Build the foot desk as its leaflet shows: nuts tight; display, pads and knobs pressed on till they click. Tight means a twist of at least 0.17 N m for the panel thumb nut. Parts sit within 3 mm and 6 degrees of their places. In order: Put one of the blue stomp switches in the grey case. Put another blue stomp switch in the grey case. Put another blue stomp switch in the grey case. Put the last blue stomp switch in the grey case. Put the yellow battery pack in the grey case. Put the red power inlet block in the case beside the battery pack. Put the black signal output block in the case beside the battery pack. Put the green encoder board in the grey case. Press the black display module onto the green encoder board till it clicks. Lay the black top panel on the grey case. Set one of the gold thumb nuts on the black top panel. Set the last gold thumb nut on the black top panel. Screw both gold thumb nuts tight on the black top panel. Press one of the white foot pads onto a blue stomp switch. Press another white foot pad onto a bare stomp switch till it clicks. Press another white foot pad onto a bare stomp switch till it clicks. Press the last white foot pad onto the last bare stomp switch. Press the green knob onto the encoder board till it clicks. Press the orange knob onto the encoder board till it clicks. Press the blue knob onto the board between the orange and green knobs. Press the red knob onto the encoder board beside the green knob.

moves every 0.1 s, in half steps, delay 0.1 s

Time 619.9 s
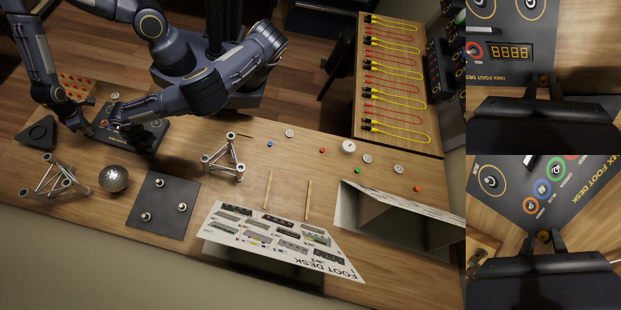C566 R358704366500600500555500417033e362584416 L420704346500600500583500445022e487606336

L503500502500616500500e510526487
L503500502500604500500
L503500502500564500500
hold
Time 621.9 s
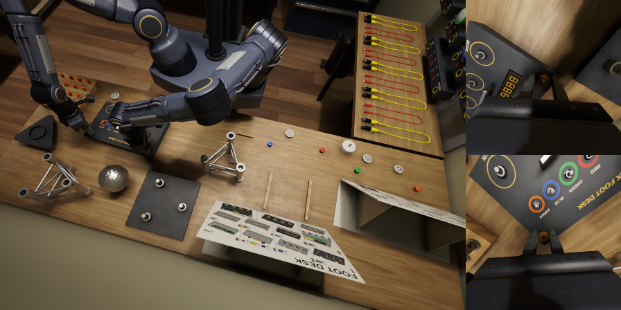C566 R358704367500600500557500418023e362585416 L420704346500600500519500402034e488609334

R503498499498596499500 L502498501500404500500
R502498501498616499500 L502496501500386500500e490484510
R502498501500616500500 L502496501500384500500
R502498501500618500500 L502498501500382500500
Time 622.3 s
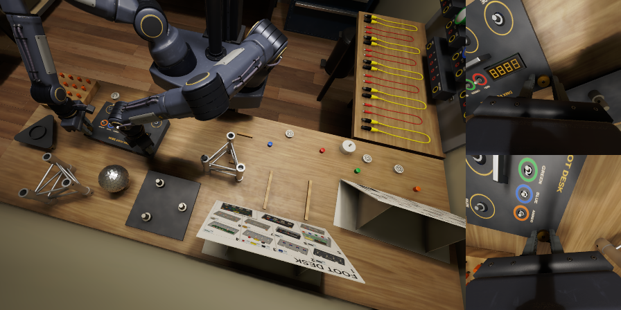C566 R358704367500600500494500400023e364583413 L420704346500600500576500435034e487606335

R502498501500618500500 L502500501500384500500
R502498501500620500500 L501498503500382500500
R502498501500618500500 L502498501500382500500e489482515
R502498501500618500500 L502498501500384500500
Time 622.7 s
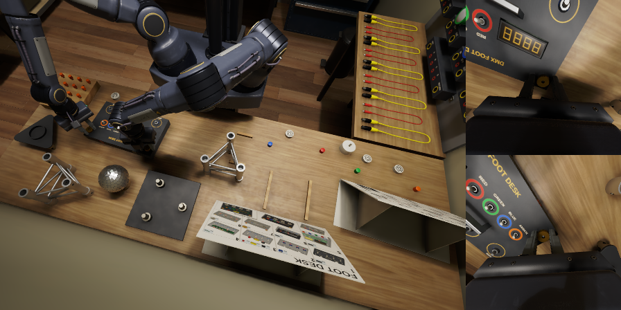C566 R358704367500600499416500447023e369578406 L420704347500600500597500523034e484601339

R502498501500618500500 L502498501500384500500
R502498501500618500500 L502498501500382500500
R502498501500620500500 L502498501500380500500
R503498502500618500500 L503498502500384500500
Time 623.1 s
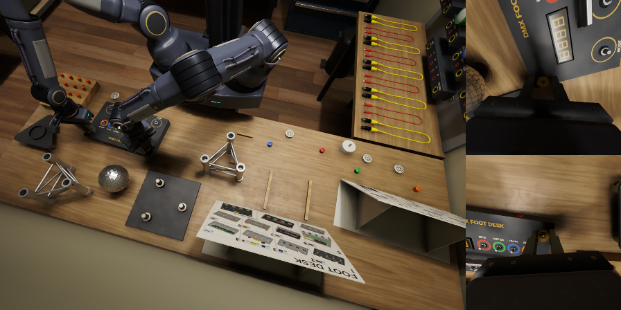C566 R358704367500600499404500529023e374576400 L420704346500600500547500588034e481596344

R503498502501616498500 L503498502500386500500e486482522
R503498502501616498500 L502498501500384500500
R503498502500616500500 L502498501500384500500
R503498502500618500500 L502498501500382500500
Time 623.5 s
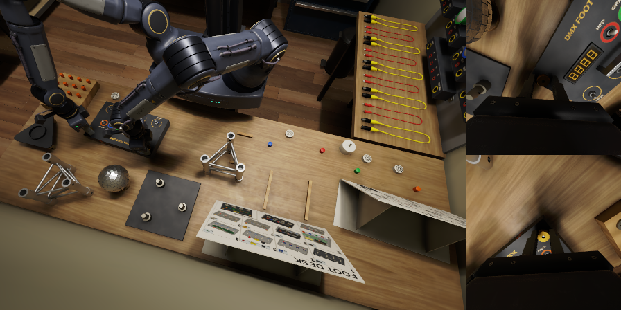C566 R358704367500600500457500591023e379575393 L420704346500600500467500594034e477592349

R503498502500618500500 L503498502500384500500
R503498502500616500500 L502498501500384500500
R504498500500620500500 L502498501500382500500
R503498499500616500500e522504473 L502498501500384500500e481492530
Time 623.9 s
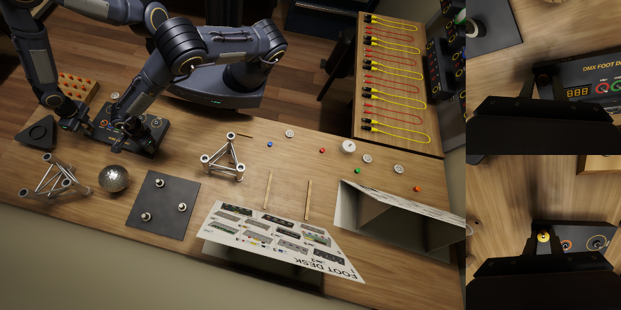C566 R358704367500600500540500592023e385574387 L420704346500600500408500538034e473588357

R503498499500616500500 L503498502500384500500
R503498499500618500500 L503498502500384500500
R503498499500618500500 L502500501500384500500
R503498499500618500500 L502500501500384500500
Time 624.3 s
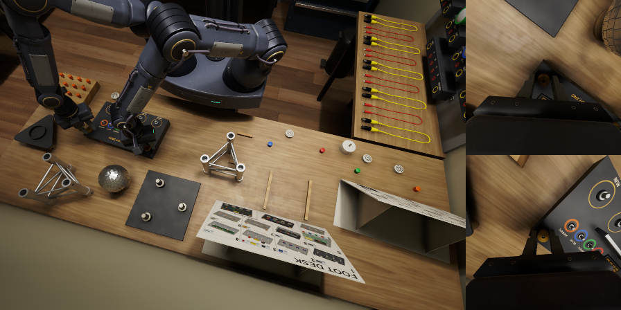C566 R358704367500600500591500541023e388575383 L420704346500600500406500467034e470587362

R503498499500604500500 L502498501500384500500
R503498499500562500500 L502498501500382500500
L502498501500384500500
L503498504500382500500e479502537
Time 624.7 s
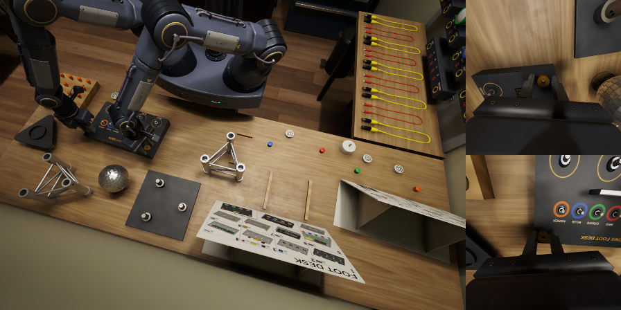C566 R358704367500600500599500483023e394576377 L420704346500600501471501404034e464586373

L503498502498396499500
L502500501498438499500
L502500501
hold
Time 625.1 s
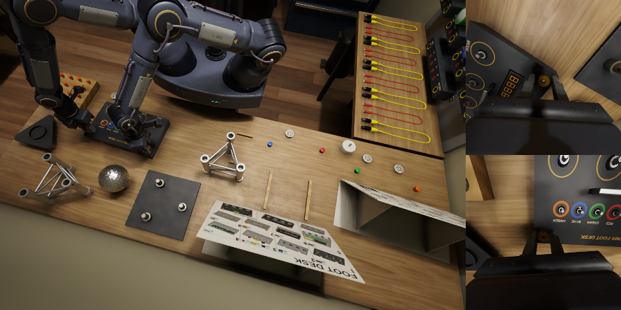C566 R358704367500600500599500483023e394576376 L420704347500600500519500402034e461587377

hold
R503498499498498499510 L502498501499500502466
hold
hold
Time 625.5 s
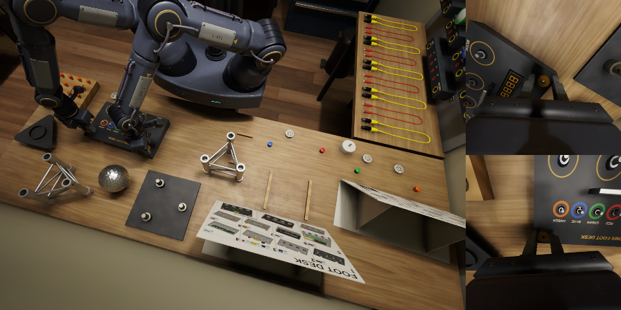C566 R358704367500600500598500483023e394576377 L420704347500600500519500402034e462586377

hold
R502498501500498500500
hold
hold
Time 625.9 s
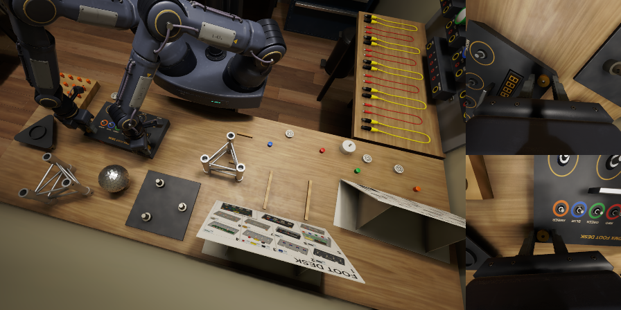C566 R358704367500600500599500483033e394576377 L420704346500600500519500402034e462586377

R502498501
hold
hold
R502498501499486502500 L502498501500514500500
R502498501499444502500 L502498501500556500500
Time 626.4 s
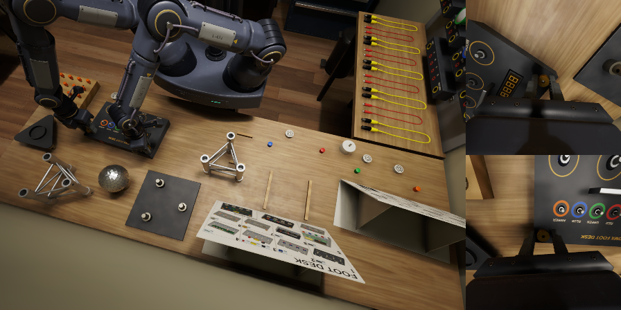C566 R358704366500600500599500483033e394576377 L420704346500600500519500402022e462586377

R503498502500404500500 L502498501500596500500
R503498502500386500500 L501498503500614500500
R502498501500382500500 L501498503500616500500
R501498503500380500500 L503498504500618500500e525504452
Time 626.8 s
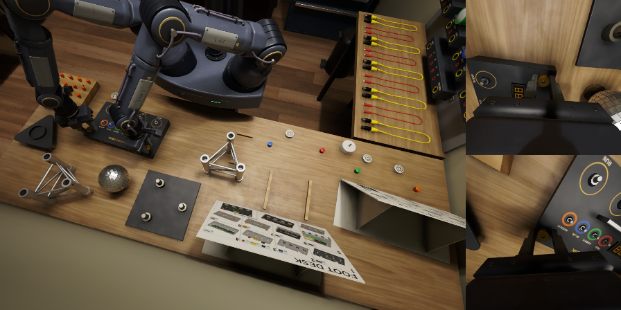C566 R358704366500600499587500549033e388575383 L420704346500600500454500411022e465586370

R502498501500384500500 L503498504500616500500
R502496501500384500500 L503498504500616500500
R503496502500382500500 L503498504501618498500
R502498501500384500500 L503498504501616498500
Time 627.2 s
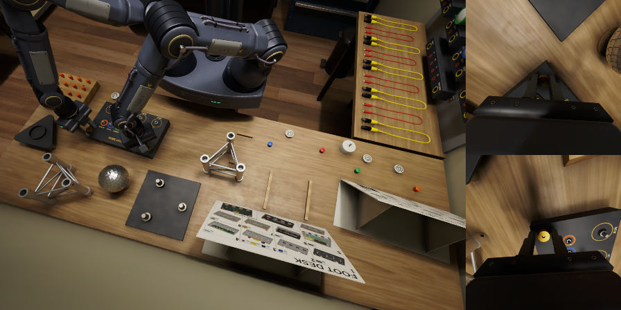C566 R358704366500600500521500598033e383574389 L420704346500600500403499475022e470587361

R503500502500384500500 L503498504501616498500
R502498501500384500500 L503498504501616498500
R503498504500382500500 L503498504500618500500
R502498501499384502500e469508535 L503498504500616500500
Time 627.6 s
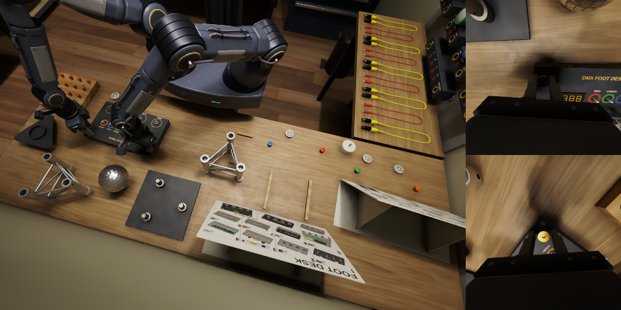C566 R358704366500600500441500581033e377575395 L420704346500600499417500555022e474589354

R502498501500382500500 L503498504501618498500
R502498501500382500500 L503498502501618498500
R502498501500380500500 L503498502500618500500e523528463
R503498502500380500500 L503498502500618500500
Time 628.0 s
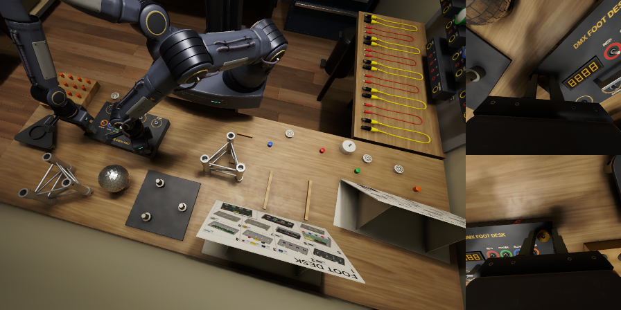C566 R358704366500600500400500509033e372577403 L420704346500600500486500599022e479593347

R503498502500384500500 L503498502500616500500
R503498502500384500500 L503498502500616500500
R502498501500384500500 L503498502500616500500
R502498501500380500500 L503498502500618500500
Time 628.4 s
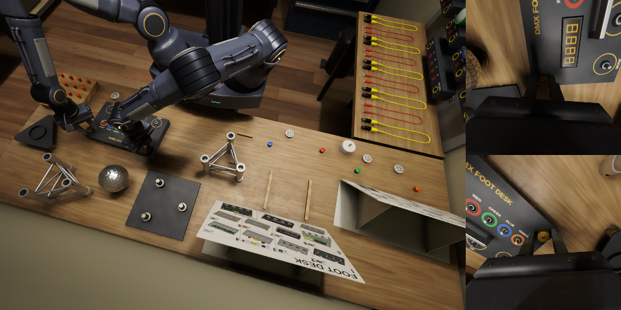C566 R358704367500600500426500432033e367580408 L420704346500600500563500578022e482598342

R502498501498380499500 L503498502500618500500
R503498502498382499500 L503498502500616500500
R502498501499382502500 L503498502500618500500e514530478
R502498501499382502500 L503498502500618500500
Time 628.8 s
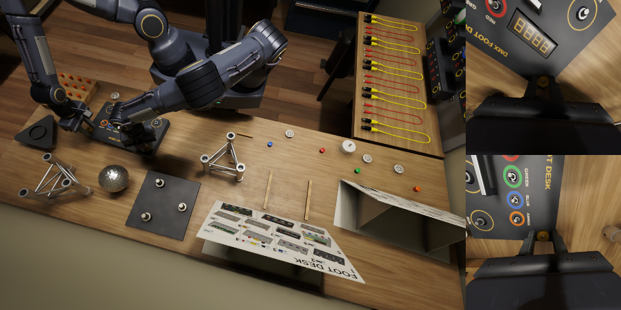C566 R358704367500600500503500400033e364583414 L420704346500600500600500505022e485603338

R502498501500396500500 L502498501500618500500
R503500504500438500500 L502498501500616500500
L502498501500618500500
R503498499 L502498501500618500500e510526487
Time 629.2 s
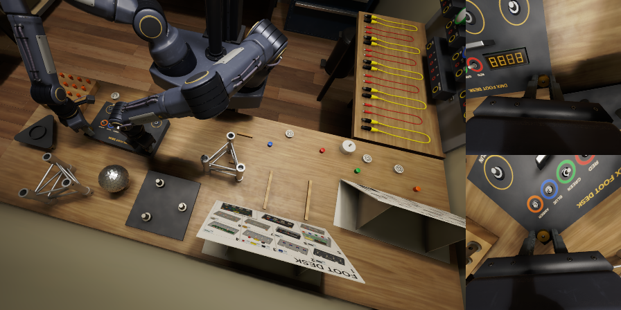C566 R358705367500600500558500419033e362585416 L420704346500600500571500429022e487607335

L502498501500606500500
L502498501500564500500
hold
hold
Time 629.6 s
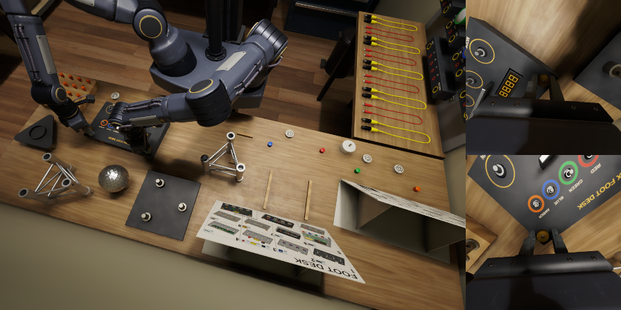C566 R358704366500600500558500419033e362585416 L420705346500600500519500402022e489610333

R502498501500500500466 L502498501500500500512
hold
hold
hold
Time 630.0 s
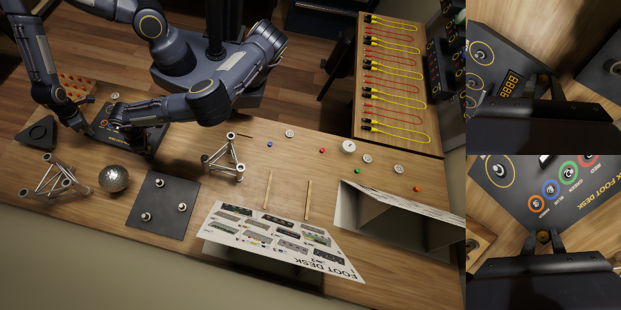C566 R358704367500600500558500419024e362585416 L420704346500600500519500402034e489610333

R503498502500502500500 L503500502500498500500
R503498502500534500500 L503500502500466500500
R503498502500578500500 L503498502500422500500
R503498502500608500500 L501498503500394500500e492484509
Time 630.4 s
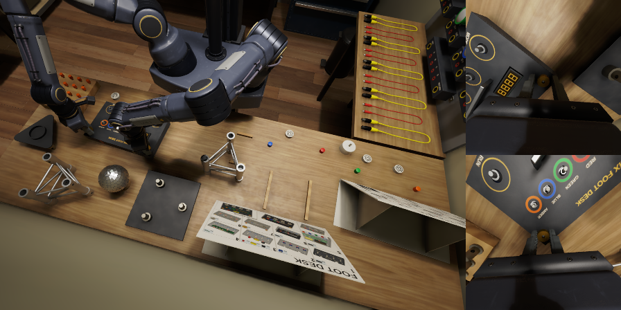C566 R358704367500600500536500407023e363584415 L420705346500600500543500410034e488608334

R504498500500618500500 L502498501500384500500
R504498500500618500500 L502498501500382500500
R504498500500616500500e514488478 L502498501500384500500e489480512
R504498500500620500500 L503498502500382500500
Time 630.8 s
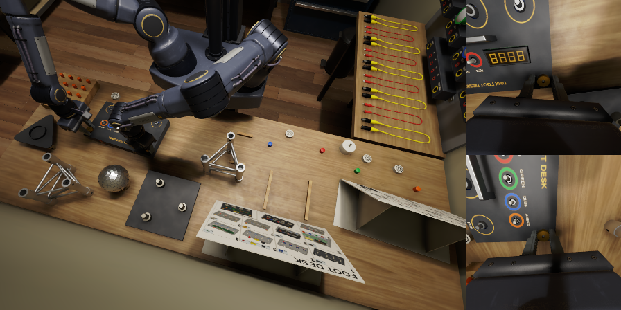C566 R358705367500600500454500411023e366581410 L420705347500600501596500471034e486604337

R504498500500620500500 L502498501498382499500
R503498499500620500500 L502498501498382499500e486480517
R503498499500618500500 L502498501500382500500
R503498499500618500500 L503498502500384500500
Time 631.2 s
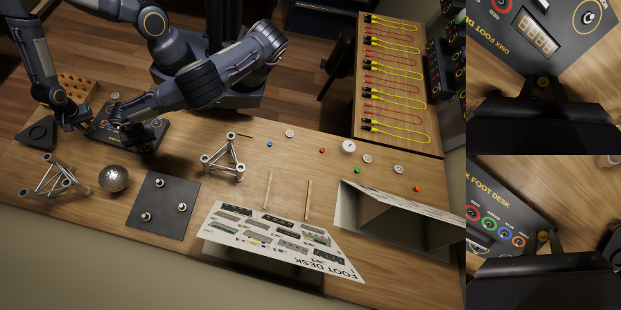C566 R358705367500600500403500475023e370578404 L420705346500600500586500551034e483600340

R503498499500620500500 L502498501500382500500
R503498499500618500500 L502498501500382500500
R503498499500616500500 L502498501500384500500
R503498499500618500500 L502498501500384500500
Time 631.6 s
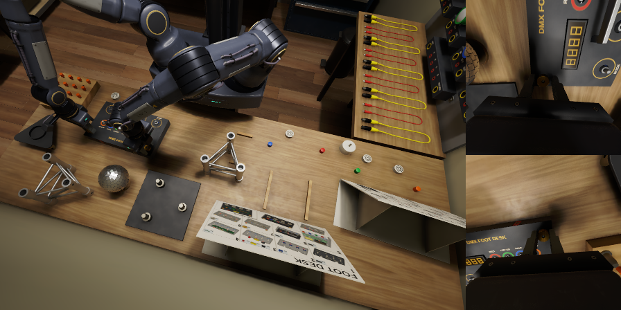C566 R358705367500600500418500557023e375576398 L420705346500600500518500598034e480595345

R503498499500616500500 L502498501500384500500e485484523
R502498501500618500500 L503498502500382500500
R502498501500616500500 L503498502500384500500
R502498501500618500500 L502498501500386500500
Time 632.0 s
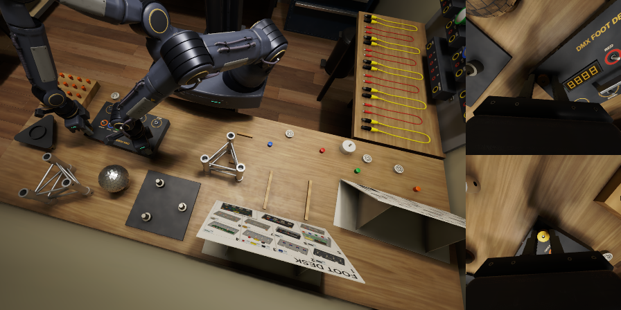C566 R358705367500600500487500599023e380575391 L420705347500600500440500580034e476591351

R502498501500620500500 L502498501500382500500
R502498501500618500500 L502498501500384500500
R502498501500616500500 L502498501500384500500
R502498501500616500500e526504471 L502498501500384500500e480492532
